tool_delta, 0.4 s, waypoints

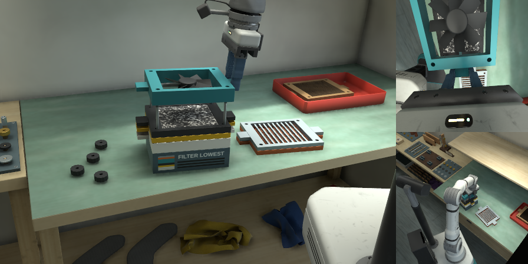R 85 324 902, -12 99 -3, -22 0 98, 32. Camera 1302, 1 45 90, 100 -3 0

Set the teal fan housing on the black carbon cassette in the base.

R500500510500500500468
